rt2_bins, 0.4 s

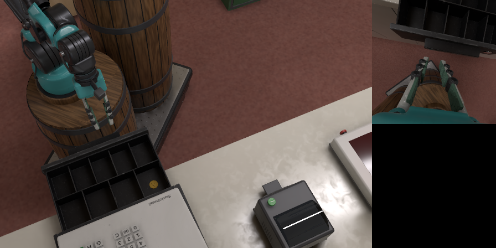R 392 247 92, 28 26 -93, 68 -73 0, 31. Camera 881 722 1226, -44 -18 -88, -37 93 -1

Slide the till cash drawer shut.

0 147 146 114 128 128 128 187
